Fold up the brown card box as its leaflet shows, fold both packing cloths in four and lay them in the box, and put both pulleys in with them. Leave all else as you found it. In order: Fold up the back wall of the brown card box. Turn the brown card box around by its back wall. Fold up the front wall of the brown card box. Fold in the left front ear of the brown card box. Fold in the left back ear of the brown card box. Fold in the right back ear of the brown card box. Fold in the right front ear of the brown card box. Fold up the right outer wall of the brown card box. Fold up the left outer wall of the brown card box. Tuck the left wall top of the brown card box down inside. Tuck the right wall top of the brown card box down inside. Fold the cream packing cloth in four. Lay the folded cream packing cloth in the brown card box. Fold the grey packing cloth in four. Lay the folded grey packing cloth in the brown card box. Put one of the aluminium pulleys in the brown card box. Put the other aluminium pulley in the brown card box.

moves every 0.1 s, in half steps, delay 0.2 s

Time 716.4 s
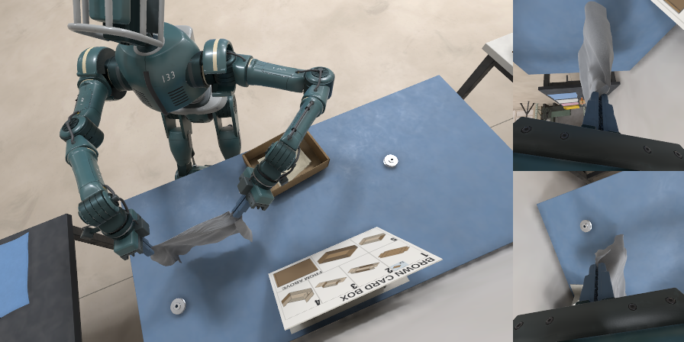C564 R407680282512594470464533587002e359645359 L466680305439564454536470412003e529658397

R507502481487500496500 L507504481
R506504485491500495500 L506502485
R501506492 L503504494
R498508500 L500508500
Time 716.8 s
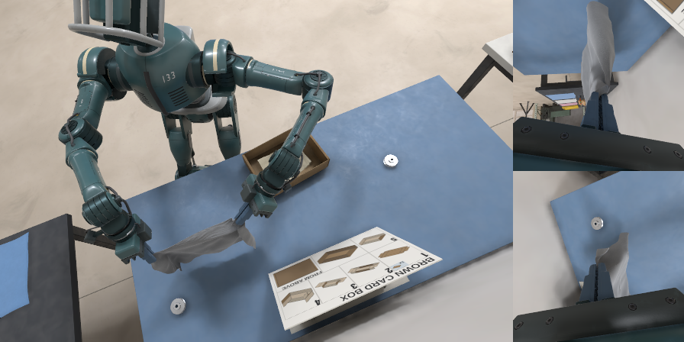C564 R409680277516591461466542584002e357647358 L467680301439564454536470411003e528658395

R497514505 L499514506502500498500
R497520508500500502500 L497520508
R497524510502500502500 L497526510502500498500
R496528513504500501500 L498530512502500498500
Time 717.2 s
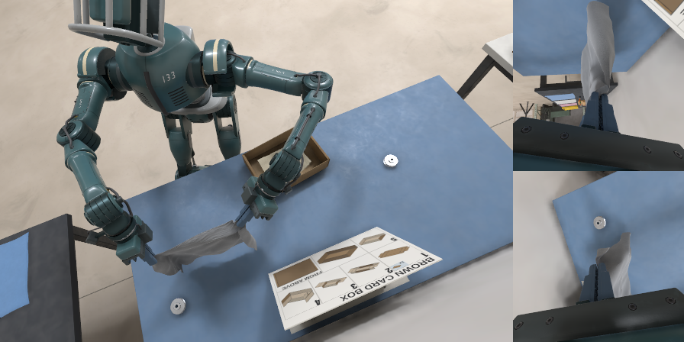C564 R409682277516590460466543583002e354648357 L467682301439565454535470411003e528659395

R494534515 L494532515504500497500
R492536517502500502500 L492536515504500497500
R491536519504500501500 L491538519505500495500
R489534524 L491536523505500495500
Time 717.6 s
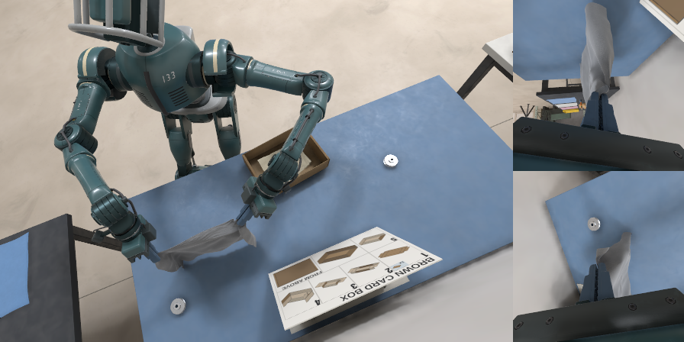C564 R408689280515591462466541584002e349652356 L466689304440567455535471411003e529660397

R489534526 L491532525507502495500
R489534526502500500500 L492534527507502495500
R489534526 L491534525507502495500
R489534526502500502500 L489534526507502495500
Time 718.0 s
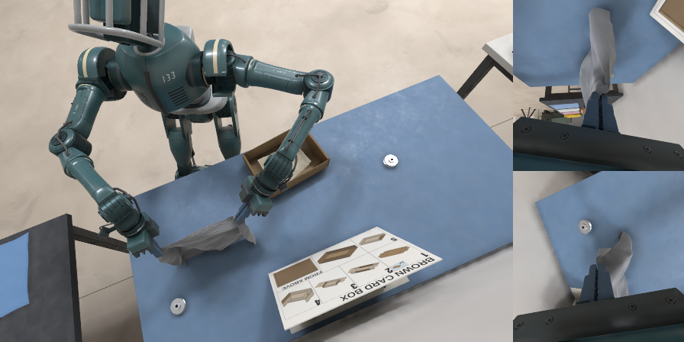C564 R406696285515592463465540585002e342655355 L464696309442570459533474409003e530661399

R489534524 L489534526507502495500
R489532524502500502500 L489534526507500495500
R489532526 L491532525507500495500
R489532526502500500500 L491532525507502495500
